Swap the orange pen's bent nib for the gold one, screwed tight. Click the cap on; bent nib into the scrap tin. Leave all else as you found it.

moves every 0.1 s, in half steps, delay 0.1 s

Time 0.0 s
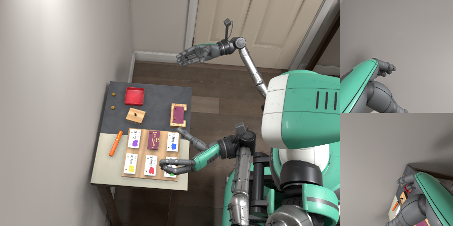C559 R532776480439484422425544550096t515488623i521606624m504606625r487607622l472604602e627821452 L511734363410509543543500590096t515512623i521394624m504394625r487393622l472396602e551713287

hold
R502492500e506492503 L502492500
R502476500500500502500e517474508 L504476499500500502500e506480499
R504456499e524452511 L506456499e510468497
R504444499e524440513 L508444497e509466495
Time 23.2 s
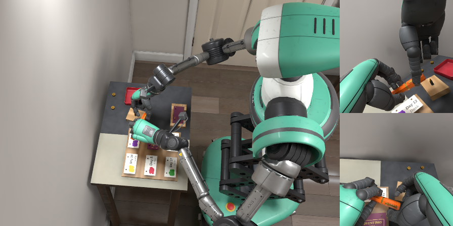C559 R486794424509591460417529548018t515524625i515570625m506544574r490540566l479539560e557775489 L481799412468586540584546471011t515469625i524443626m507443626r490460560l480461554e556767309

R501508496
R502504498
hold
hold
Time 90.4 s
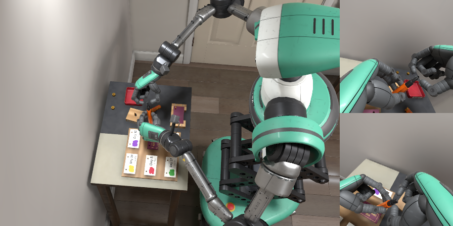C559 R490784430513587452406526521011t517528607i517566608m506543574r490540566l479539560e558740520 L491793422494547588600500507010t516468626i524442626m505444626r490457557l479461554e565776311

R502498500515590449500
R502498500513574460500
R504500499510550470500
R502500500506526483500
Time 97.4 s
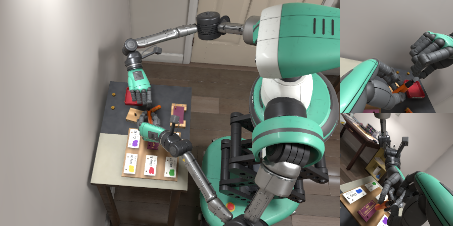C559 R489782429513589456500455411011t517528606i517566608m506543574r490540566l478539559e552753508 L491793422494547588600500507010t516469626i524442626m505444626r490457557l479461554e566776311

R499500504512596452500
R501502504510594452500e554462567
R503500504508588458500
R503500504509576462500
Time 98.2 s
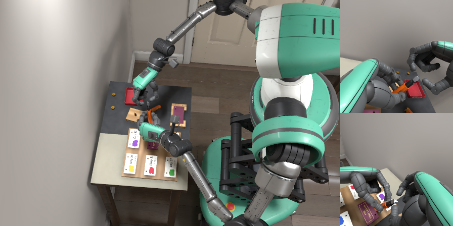C559 R490783430513588455408493461011t517528606i517566608m506543574r490540566l478539559e563739525 L491793422494547588600500507010t516469626i524442626m505444626r490457557l479461554e566776311

R502502500511574460500
R500502500512586456500
R500500500516594453500
R502500500516596451500
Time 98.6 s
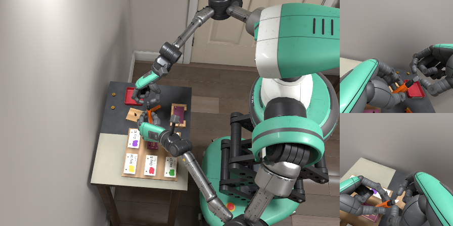C559 R490783430512588455408527529011t517528606i517566608m506543574r490540566l478539559e556741519 L491793422494547588600500507010t516469626i524442626m505444626r490457557l479461554e565776311

R502498500514586456500
R502498500511566464500
R504500499507540477500
R502500500505518489500
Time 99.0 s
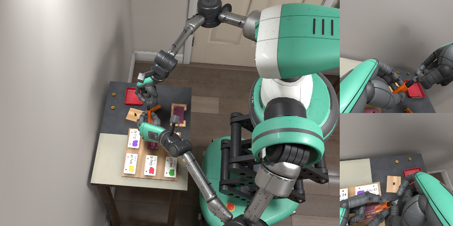C559 R491783430512588455435541564011t517528606i517566608m506543574r490540566l478539559e547741509 L491793422494547588600500507010t516469626i524442626m505444626r490457557l479461554e565776311

hold
hold
Ri500499500
R502502498t501505500i501495500
R502504498500502500500
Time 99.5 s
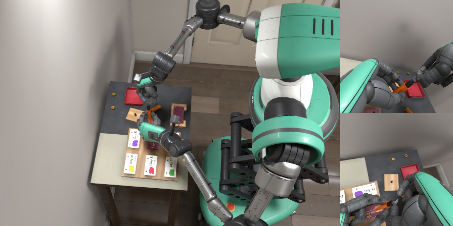C559 R491783430512589456436541565008t517530606i518564608m506543574r490540566l478539559e546741508 L491793422494547588600500507010t516469626i524442626m505444626r490457557l479461554e565776311

Rt500504500i500495500
R500502500i500495500
Rt500501500i501495500
R500500500500496502500t500501500i501495500
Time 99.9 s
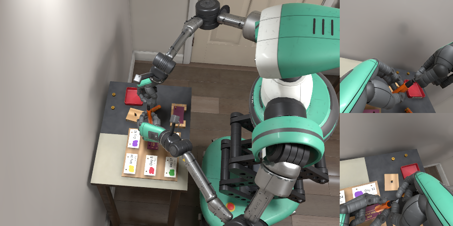C559 R490784430511589455436541565002t517533606i518559608m506543574r490540566l478539559e546741507 L491793422494547588600500507010t516469626i524442626m505444626r490457557l479461554e565776311

R500500500497480510500t500503500i501495500
R500500500494460519500t500503500i500495500
R500498502490434532500t500503500i500495499
R498498500488414544500t500501499i500498498e561502560
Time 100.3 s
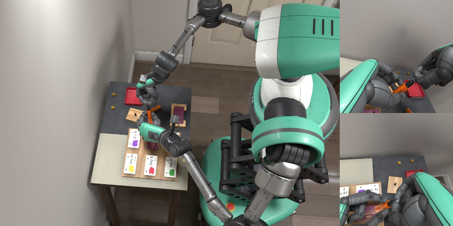C559 R490784430512589456416533543000t518535607i519554609m506543574r490540566l478539559e551742513 L491793422494547588600500507010t516469626i524443626m505444626r490457557l479461554e565776311

R498498500487406550500t500505497i501495496m500500498r500501498l500500498
R498496500484406549500t501509494i502492494m500500497r500500497
R498498502486414544500t501510494i502491494m500500497l501500497e541494537
R496496503487424540500t501511494i502489494m500500497r500500497
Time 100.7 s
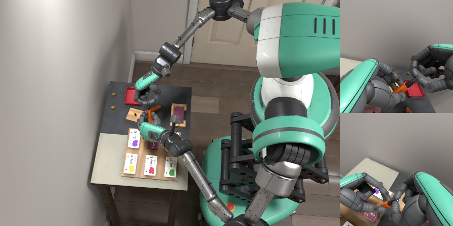C559 R490784430512589456404499471000t518535606i520554608m506543571r490540563l479539557e562742523 L491793422494547588600500507010t516469626i524443626m505444626r490457557l479461554e566776311

R496494503489434536500m500500497r500500497l501501498
R494490503490444532500m500500497r500500497l501501498
R496490503491456525500m500500497r500500497l500500498
R496492503494474515500m500500497r500500497l500500498
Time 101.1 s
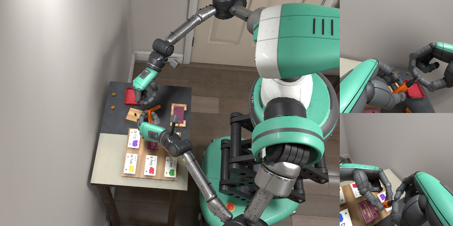C559 R490783430511589456422480441000t517535607i520553608m506543567r490540560l479540554e564744524 L491792422494547588600500507010t517469626i524442626m505444625r490457557l479461554e565776311

hold
Rm500500497r500501498l500501498
hold
R498494502500496502500
R498494500497478510500t502511493m500501499r499501499l500501499
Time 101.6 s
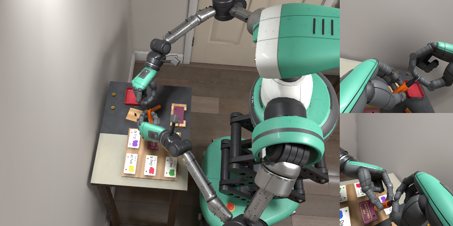C559 R490783430511589455425478437000t517535607i519553609m506544564r491541558l479541552e564745524 L491792422494547588600500507010t517469626i524442626m505444625r490457557l479461554e565776311

R498496498495456521500
R498496498492432533500e478548461
R500494498490416542500r500501499
R499494496488406546500
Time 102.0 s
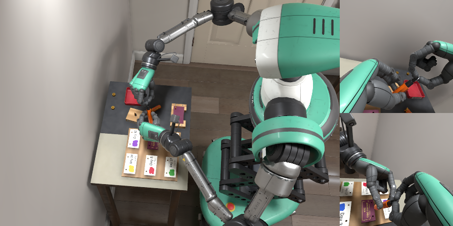C559 R490783429512589456466462414000t518535607i519553609m506544563r490542557l478542551e560753517 L491792422494547588600500507010t517469626i524442626m505445625r490457557l479461554e565776311

R501494496486402548500
R501492496486402548500
R502490498488406546500e431474421
R502488500491422538500e441462437
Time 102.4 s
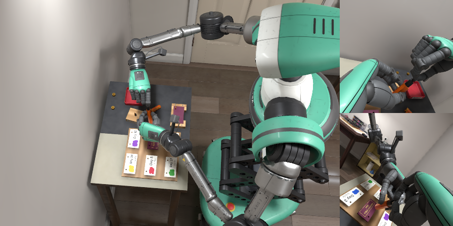C559 R490783429511589455532454417000t518535607i519553609m506544563r490542556l478542551e547754501 L491792422494547588600500507010t517468626i524442626m505444625r490457557l479461554e565776311

R502488502494444527500e459468453
R502490502498470514500e478482473
hold
Rt502509495i501491494r500501499
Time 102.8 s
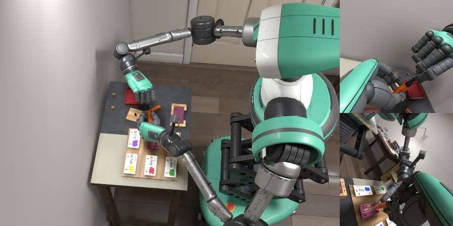C559 R490781429511589456565459435000t517536606i520553609m506544563r490542556l478542551e542750495 L491793422494547588600500507010t516469626i524442626m505444626r490457557l479461554e566776311

R500500500t502506497i501494496m500501499
Rt501504498i499496497
R500498500i498496497
R500494502
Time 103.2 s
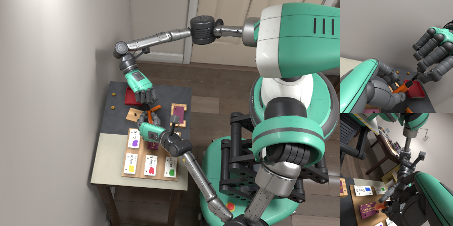C559 R490781429512589456565459435000t517536606i519553608m506545562r490543556l478542551e542750494 L491793422494547588600500507010t516469626i524442626m505444626r490457557l479461554e566776311

R501492504t502505498
R501492504
R499490504
R499488506
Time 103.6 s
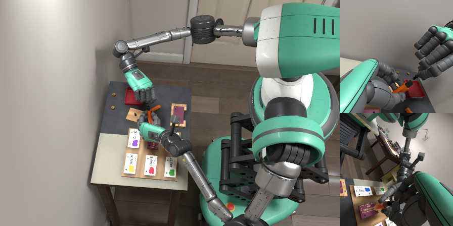C559 R490780429512589456565459435000t518536606i519553608m506545562r490543556l478542551e542749495 L491793422494547588600500507010t516469626i524442626m505444626r490457557l479461554e566776311

R499488506
R501490506
R499490504
R499492504
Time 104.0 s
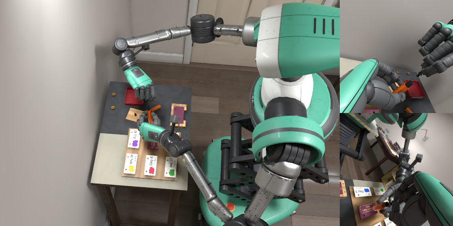C559 R490778431512589456565459435000t518535606i519553608m506545562r490543556l478542551e542748495 L491793422494547588600500507010t516469626i524442626m505444626r490457557l479461554e566776311

R500494502
hold
hold
R500500500500502498500 L500498498
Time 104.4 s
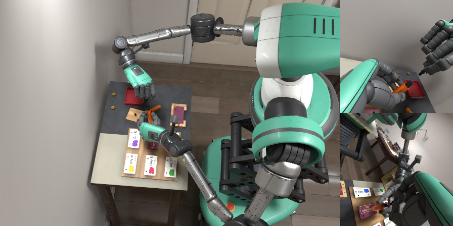C559 R490777431512589456565459435000t518535606i519553608m506545562r490543556l478542551e542748495 L491793422494547588600500507010t516469626i524442626m505444626r490457557l479461554e566776311

R497500505501516492500 L500498486
R495502509504532485500 L500500468
R493504519505554475500 L500500439
R487506526506570469500e552514570 L498500413
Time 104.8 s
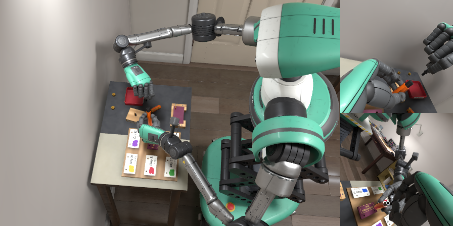C559 R489777432511589456550456425000t518535606i519553608m506545562r490543556l478542551e546750501 L491793418494547588600500507010t516469626i524442626m505444626r490457557l479461554e568772306

R486508532507578465500e559508577 L496498400
R486508532507580463500t502506497i501494496e562504572 L497500402
R484510534505580463500t501508496i501493495e565498566 L497500420
R484508534505580465500t501509496i501492495 L498498444
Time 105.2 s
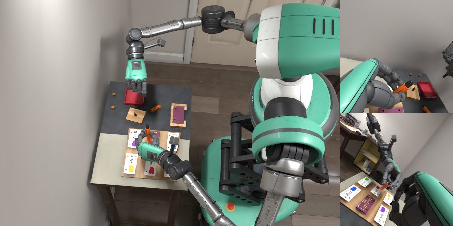C559 R485779439509589455491456411000t518535606i520553608m506545562r490543556l478542551e558751516 L490793398494547588600500506010t516469626i524442626m505444626r490457557l479461554e572756293

R484508534505580465500t501510495i501491494 L498498472
R484508534503580463500t502511495i502490494 L501502490
R484508532501580464500i501490493
R484506532503580463500i500489493
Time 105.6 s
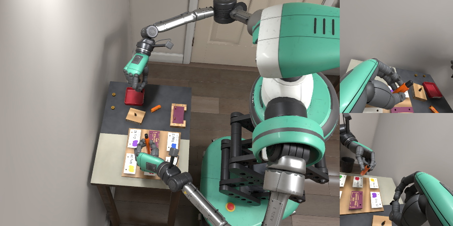C559 R482781446506589454434469432000t517536606i520553608m506545562r490543556l478542551e568746526 L490793392494547588600500506010t516469626i524442626m505444626r490457557l479461554e573752291

R486508530503578463500i502489493 L500498500
R486510528501574466500
R486526528500562470500e499480504
R484542528501548478500
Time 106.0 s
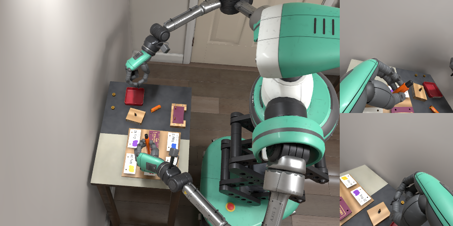C559 R478784453503588453402494482000t516536606i519553609m506545562r490543556l478542551e570739529 L490793392494547588600500506010t516469626i524442626m505444626r490457557l479461554e573752291

R485560526500528486500t503510495i502490494
R487574526501512494500t504511495i503489493 L500500500
R487576526t503507496i501492495
R489572524t503506497i501493496
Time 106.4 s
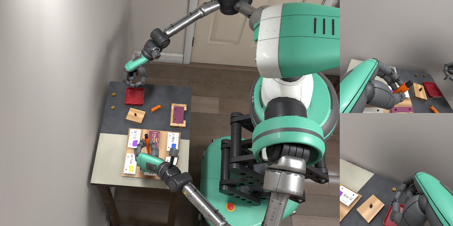C559 R475798458503588453400500494000t517536606i519553609m506545562r490543556l478542551e569743527 L490793392494547588600500506010t516469626i524442626m505444626r490457557l479461554e573752291

R492554517t503508496i502493495
R495536511t502509496i502492495
R499516506t502508496
R500506502t501505498i500494497
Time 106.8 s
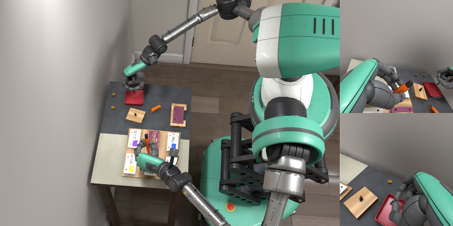C559 R474807461503588453400500494000t518536606i521553609m506545562r490543556l478542551e569746526 L490793392494547588600500506010t516469626i524442626m505444626r490457557l479461554e573752291

Ri499494496
hold
R500500500i501495496
R500506500
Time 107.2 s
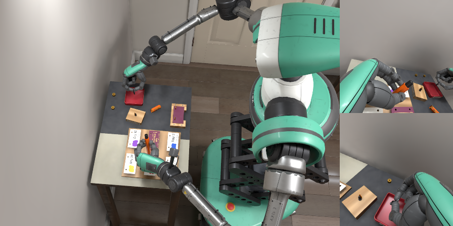C559 R474807461503588453400500494000t518536607i519553609m506545562r490543556l478542551e569746526 L490793392494547588600500506010t516469626i524442626m505444626r490457557l479461554e573752291

R500516500
R502528500
R502538500e495508495
R500538500
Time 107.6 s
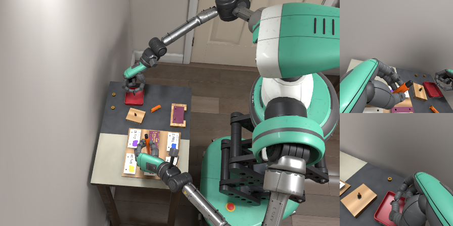C559 R474813461503588453400500494000t518536607i519553608m506545562r490543556l478542551e568748525 L490793392494547588600500506010t516469626i524442626m505444626r490457557l479461554e573752291

R498532500
R500522500
R502514500
R500506500
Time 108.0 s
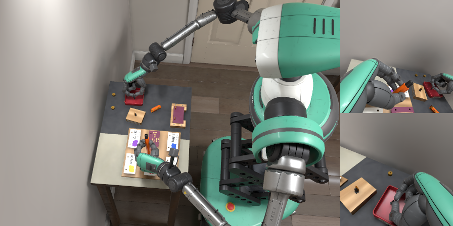C559 R474818461503588453400500494000t518536607i519553608m506545562r490543556l478542551e568749524 L490793392494547588600500506010t516469626i524442626m505444626r490457557l479461554e573752291

hold
R500500502
hold
Rt501504498i501496498
Rt500502499i500498499
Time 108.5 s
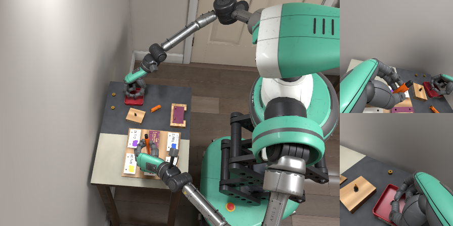C559 R474819461503588453400500494000t518536607i519553608m506545562r490543556l478542551e568750524 L490793392494547588600500506010t516469626i524442626m505444626r490457557l479461554e573752291

Rt500499500i500501500
hold
Rt500498500i500502500
Rt500497501i500503500
